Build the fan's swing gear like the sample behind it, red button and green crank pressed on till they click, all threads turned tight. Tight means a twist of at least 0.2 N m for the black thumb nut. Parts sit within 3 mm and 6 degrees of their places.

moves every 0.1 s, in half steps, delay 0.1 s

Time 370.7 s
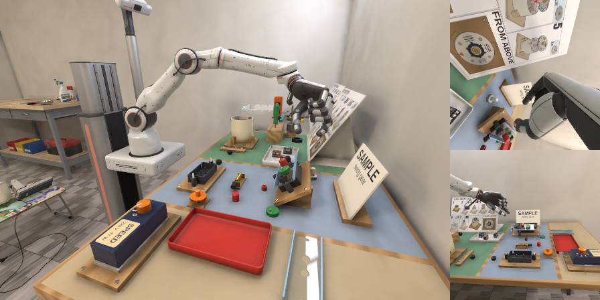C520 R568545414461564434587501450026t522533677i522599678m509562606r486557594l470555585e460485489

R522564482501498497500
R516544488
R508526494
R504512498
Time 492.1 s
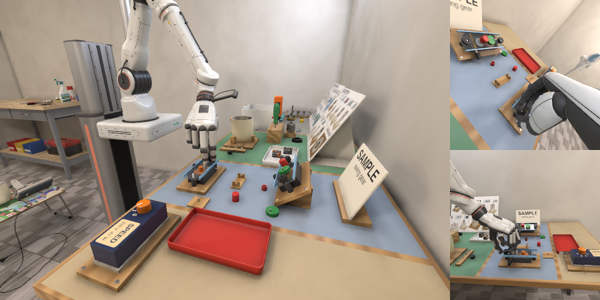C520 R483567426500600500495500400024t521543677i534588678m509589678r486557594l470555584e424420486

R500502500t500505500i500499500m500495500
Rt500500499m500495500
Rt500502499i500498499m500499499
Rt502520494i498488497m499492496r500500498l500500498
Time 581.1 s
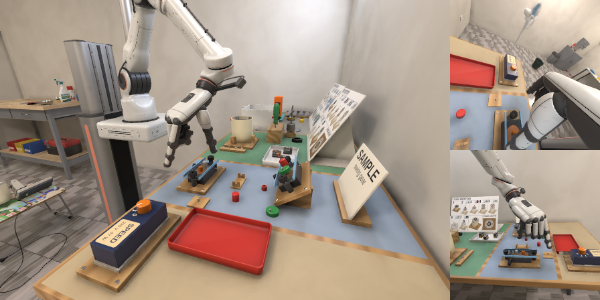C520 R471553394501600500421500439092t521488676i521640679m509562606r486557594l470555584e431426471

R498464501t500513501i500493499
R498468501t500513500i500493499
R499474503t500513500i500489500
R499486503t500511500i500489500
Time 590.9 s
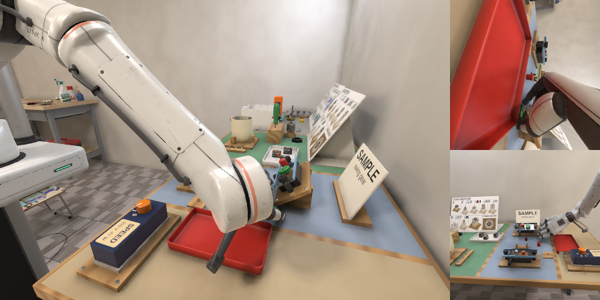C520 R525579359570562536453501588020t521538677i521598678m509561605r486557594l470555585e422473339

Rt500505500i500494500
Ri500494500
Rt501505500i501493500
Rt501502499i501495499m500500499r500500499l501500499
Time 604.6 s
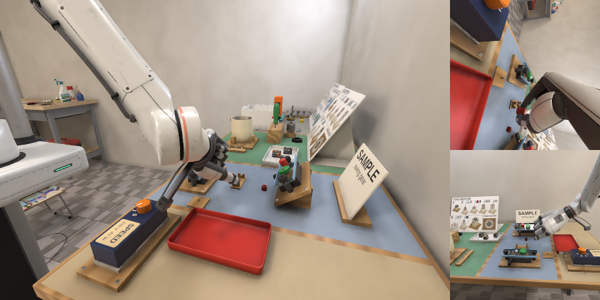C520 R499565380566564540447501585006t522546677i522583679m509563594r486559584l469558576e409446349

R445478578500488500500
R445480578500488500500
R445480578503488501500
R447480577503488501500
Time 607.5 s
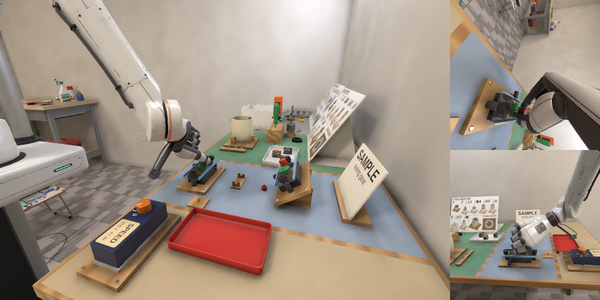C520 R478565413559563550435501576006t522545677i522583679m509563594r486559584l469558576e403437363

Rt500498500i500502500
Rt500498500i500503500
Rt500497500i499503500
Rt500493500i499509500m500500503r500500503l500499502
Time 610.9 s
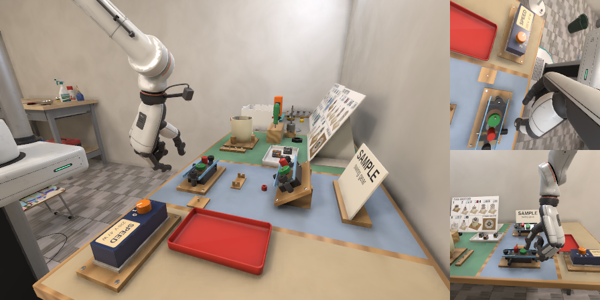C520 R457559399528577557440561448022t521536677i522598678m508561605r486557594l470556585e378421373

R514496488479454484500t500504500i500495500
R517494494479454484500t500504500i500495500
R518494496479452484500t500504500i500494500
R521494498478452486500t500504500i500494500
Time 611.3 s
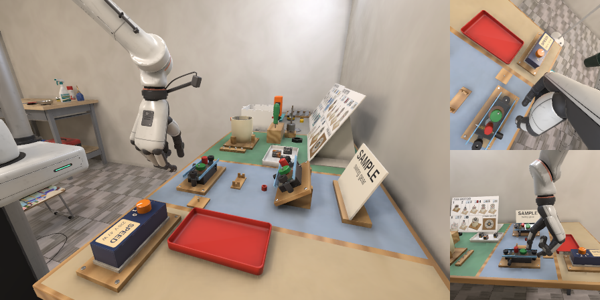C520 R459559397518583553470556423014t522542677i522592678m508561605r486557594l470556585e376420375

R522496500479452488500t500504500i501494500
R522496505480452487500t500504500i501494500
R521494507480454487500t500504500i501494500
R521494512479454488500t500504500i501494500
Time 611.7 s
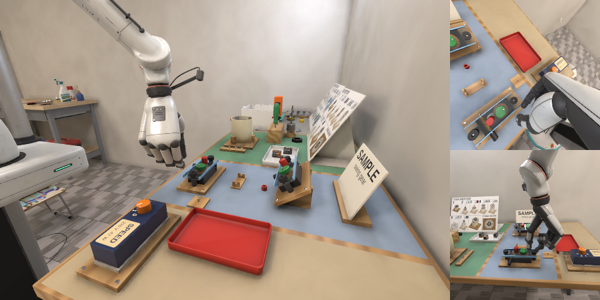C520 R464558397508589545506545411006t522546677i523585678m508561605r486557594l470556585e375420377

R523496515479452488500t500504500i501494500
R525496519481452489500t500504500i500494500
R524494522481452489500t500504500i500494500
R523494524479450490500t500504500
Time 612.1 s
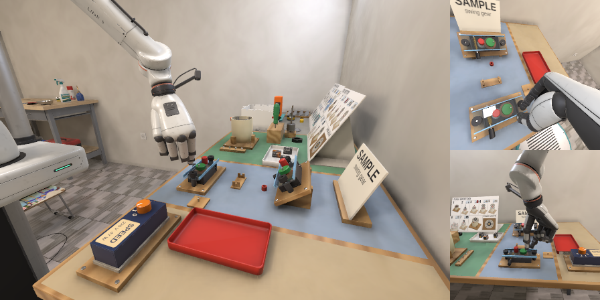C520 R469558399501595532541529413000t522551677i524578679m508561605r486557594l470556585e376421380

R520496528480452492500t499504500i500497499
R522494531482452491500t499505500
R521494534482452491500t500505500
R518494536482454491500t500503499i501495499
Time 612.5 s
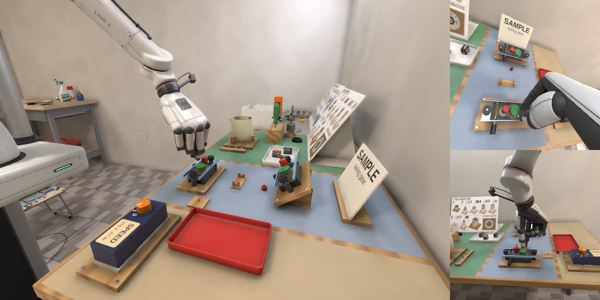C520 R474557405497598517572514432000t521555677i523574678m508561605r486557594l470556585e377421383

R515494535482456491500t500503499m501500497r500500497l500500497
R512494530488466493500m501500495r500500496l500500496
R508496521491476495500r500500496
R503498512496484495500i500497499m500500497r500501497l500501498
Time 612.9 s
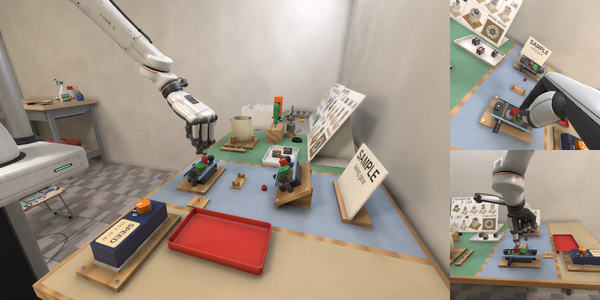C520 R478556412499600503590502457000t521556677i524573679m509562603r486557591l470556582e377422386

R503498505498492496500
Rl501500500
R498498501500498500500t500503499i500499500m500500501r500500501
Rm500500502l501499501
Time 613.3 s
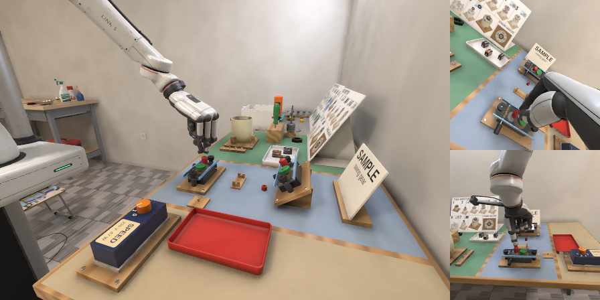C520 R479556413501600500593500464000t521555677i524573678m509562600r486558589l469557580e377422386

Rl500500501
Rt501504499i501497499
R499498498i501496499m500500498r500500499l500500499
Rm500500497r500500498l501501498
Rm500501497r500500497l501501497
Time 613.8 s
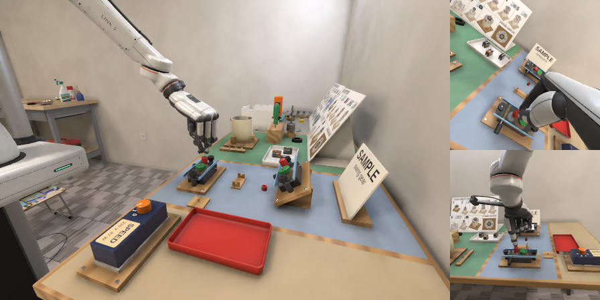C520 R479556414500600500594500465000t522556677i524574679m509562601r486558589l470556581e377422386

Rt500503499i500497499
Ri500498499r499500500l500499500
Rm500500501r500500501l500499501
Rt500502499i500501500m500499502r500500502l500499502
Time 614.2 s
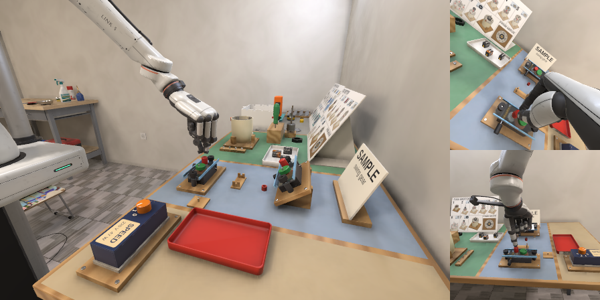C520 R479556414500600500594500465000t521555677i524572678m509562598r486558587l470556579e377422386

Rm500499503r500500503l501500502
Rm500500504r500500503l501500503
hold
hold
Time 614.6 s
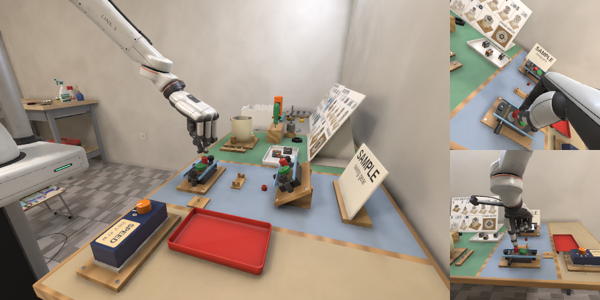C520 R479556414500600500594500465000t521554677i524571678m509562601r486558590l470556581e377422386

hold
Rm500500499
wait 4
Rl500500499
hold
hold
Ri500503500
Rt500503498
hold
Rr500500499
Rt500505499i500502500m500500498r500500498l501500499
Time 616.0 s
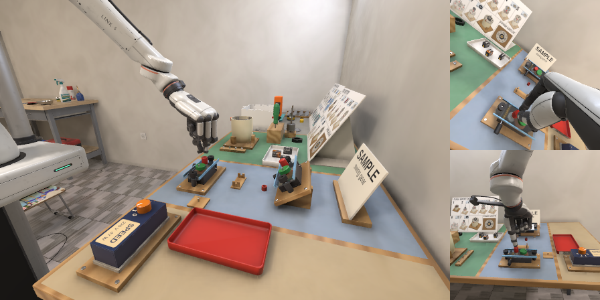C520 R479556414500600500594500465000t521553676i524571678m509562602r486558591l470556582e377422386

R499500498t500505499i500502500m500500497r500500497l501501498
R501508497m500500496r500501497l500501497
R503516496m500500497r500501497
R501518497
R499514498i500503500m500500499
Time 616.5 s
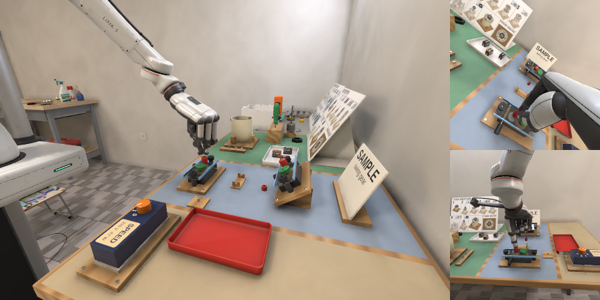C520 R480558413500600500594500465000t521553677i525571678m509562598r486558588l469557579e379423387

R499512498t500504498i500503500l501500499
R499512498t501510497i501497498l501500500
R498518496t502521493i503486494m500500499r499500499l501500499
R496520497t503530489i504478489m500501497r499501497l500501498
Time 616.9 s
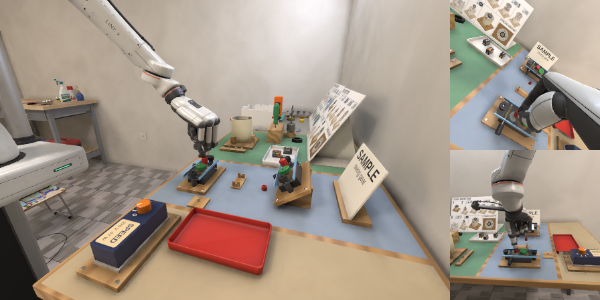C520 R480560414500600500594500465000t521553676i525570677m509562597r486558587l470557578e380424387

Rt503530489i503476488m500500496r499501496l500501497
Rt503529489i503475488m500500496r500501496l500501497
R496512495m500500496r500501496l500501497
R496502495m500501497l500501497
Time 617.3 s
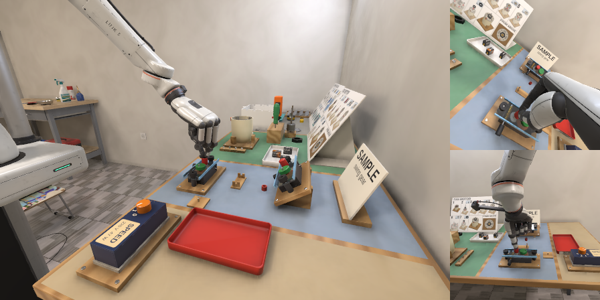C520 R480560414501600501594499465000t520556676i524571678m509562593r486559583l469558575e381424387

R496492495t504528490m500501497r500502497
R496482497m500501498
R496476500t505528490i505472488
R496478500t504524491i504478490
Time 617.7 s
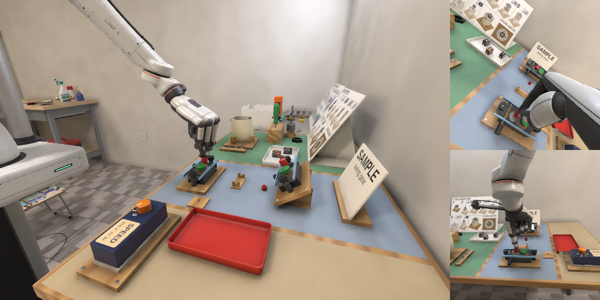C520 R480559413500600500594500465000t519558676i524572678m509564590r486561580l469559572e379423387

R496488500i504477490
R498494501t503513496i501489496m500499502r500499502l501499502
Rt505527489i504474488r500499501l501500501
Rm500500501r499500500
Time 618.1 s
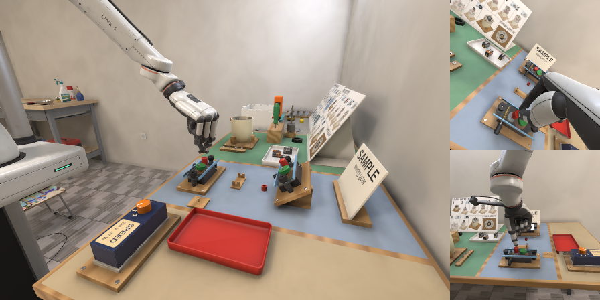C520 R479556414500600500594500465000t519558676i525572678m509564589r486561580l469559573e378422386

Rm500501499l500501499
Rt505523491i504478490m500501497r500501497l500501498
R498498496t503514494i502486494m500501496r500501497l500501497
R494500487t503506498i502494498m500501496r500501497l500501497
R490502480t502500499i501499500m500501498r500502498l500501499
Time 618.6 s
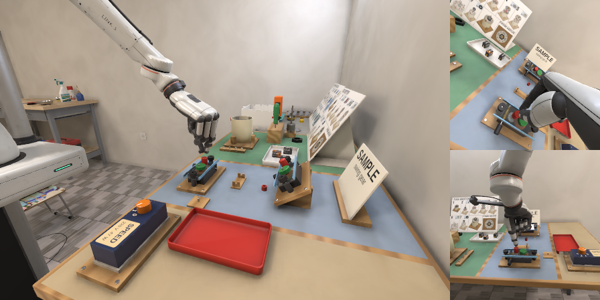C520 R479556414500600500594500465000t519559676i524573678m509564588r486561578l468560571e378422386

R489506474i501500500m500499503r500500502l501499503
R489510474m500498507r500498505l501498505
R490510476m500498508r500497506l502497505
R491508482m500499506r500498505l501498504
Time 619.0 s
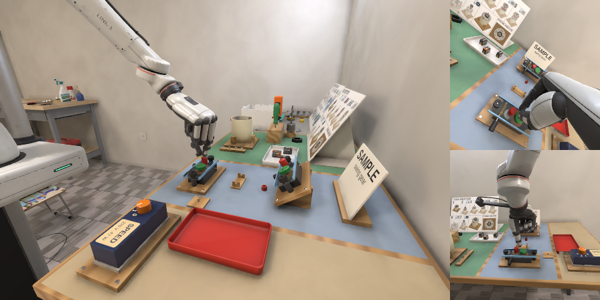C520 R478557409500600500594500465000t520557675i525574679m509564589r486561580l468559573e377422384

R494504487l501499503
R496502493i500498499m500500502r500500502
Rr500500501
hold
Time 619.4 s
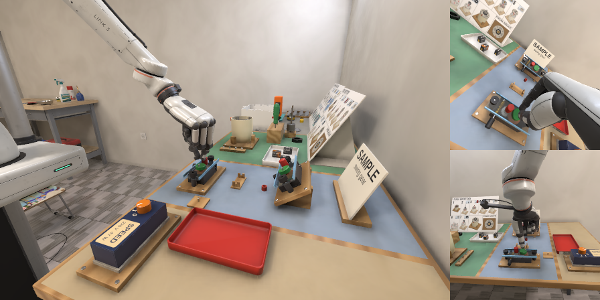C520 R477559406500600500594500465000t520557675i525574678m509563595r486559585l469557577e377421384

R497498499
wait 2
R499500498
R498510496
R497520495
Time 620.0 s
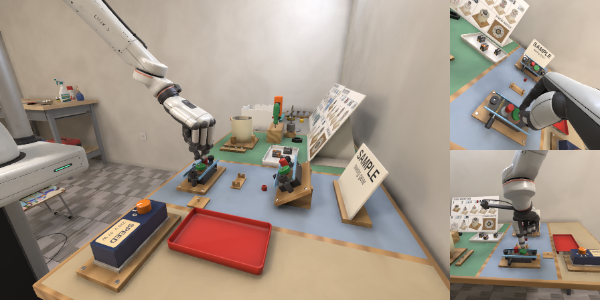C520 R477559406500600500594500465000t520557675i525574678m509563596r486559585l469557577e377421384

R498522496
R499518498
R499514498501500497500
R496516497t502507498i501494498m500500501r500499501l501500501
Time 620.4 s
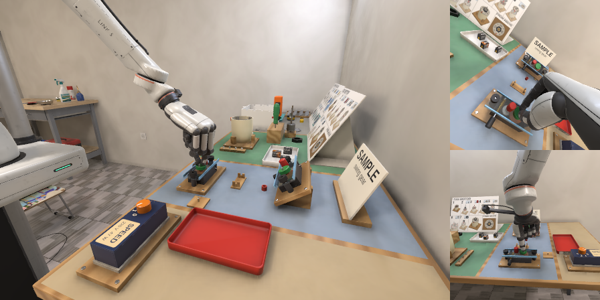C520 R477563406501600500594499465000t520556675i525574678m509563596r486559585l469557577e379423385

R496522497t503517495i502484494l501500500
R496526497t504524491i504474489m500500498r500501498l501500498
R496526497t504520494i503479492m500500496r499501497l500501497
R498524496t504515496i503485495
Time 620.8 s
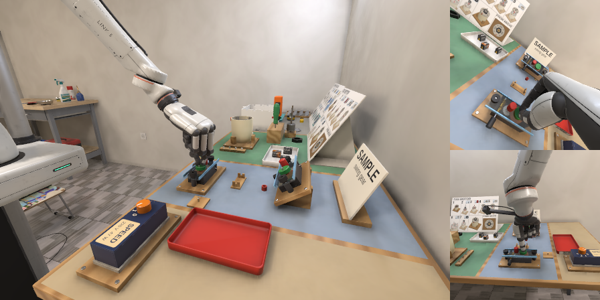C520 R477563406502600501594499465000t518557675i524571677m509563596r486559585l470557577e380423385

R496516495t504510498i501490497m500500499l501500500
R498508496t502506499i495495498m500500503r500500502l501499502
R498496496t503506499i498493497m500499504r500499503l501499503
R496484497m500499504r500499504l501499503
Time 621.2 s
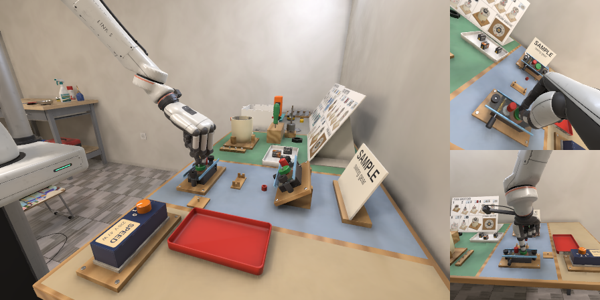C520 R477563406501600501594499465000t518557676i525571678m509563595r486559584l470557576e379423385

R496474500t504504499i499500500m500500504r500499503l501499503
R496472500t504505499m500500504r500499504l501499503
R496484500m500500504r500499504l500499503
Rt504510498i501494498
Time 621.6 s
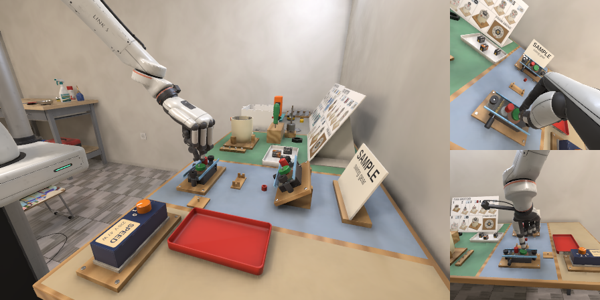C520 R476559406501600500594499465000t518556677i524572678m509562600r486558589l470556580e377421383

Rt504511497i501492497m500500499r500500499l500501500
Rr500501497l501501498
Rt504505499i501497499m500500495r500500496l501501496
Rt504503499i501497499r500501496
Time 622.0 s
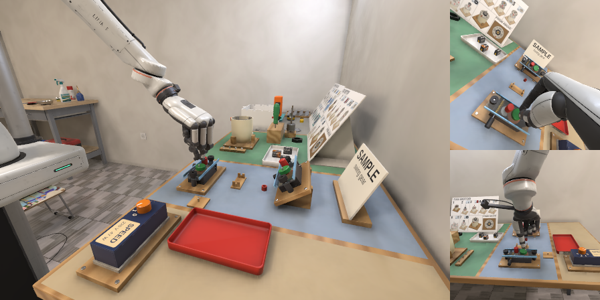C520 R476559406501600500594499465000t518558676i524573678m509562600r486558589l470556580e376421383

R499496498t503502499i501498499
R499480498t502494500i499506501m500500501r500501501l500500501
R495460498t502479501i498523502m500500506r500500503l501499503
R484438495t502469500i498529500m500500508r500501505l500499506
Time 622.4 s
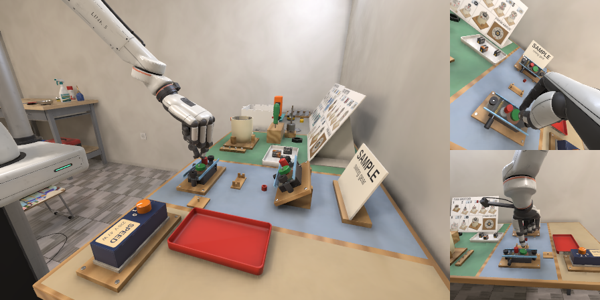C520 R476556406501600500594499465000t520555676i524576679m509562598r486558587l470557579e375421383

R471424492t501474500i498529499m500500503r500501504l500499505
R462428492i499516498m500500503r500500503l500500503
R460442491r500499502l501500502
R470460493l501500501
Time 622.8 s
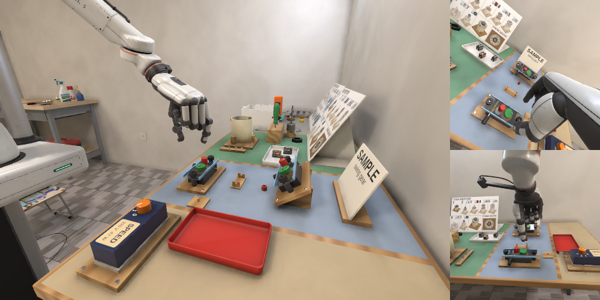C520 R470541405502600501594498465037t521526677i522608678m509562604r486559592l469556584e362416377

R481476494r500499502
R489488496
R494494496t500501500i500499500
R496496497
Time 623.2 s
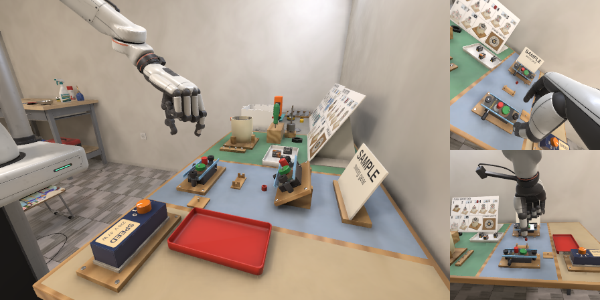C520 R467536404502600500594499465039t521525677i522608678m509562605r486557594l470555585e355415374

hold
hold
hold
hold
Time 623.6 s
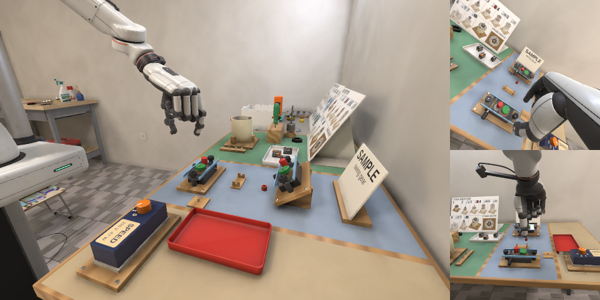C520 R467536404501600500594499465037t521526677i522607678m509562605r486557594l470555585e355415374

hold
hold
hold
hold
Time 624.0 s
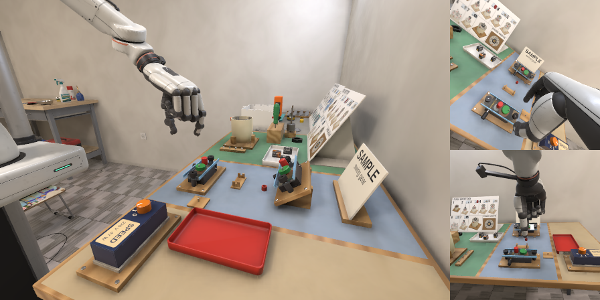C520 R467536404501600500594499465037t521526677i522607678m509562605r486557594l470555585e355415374

hold
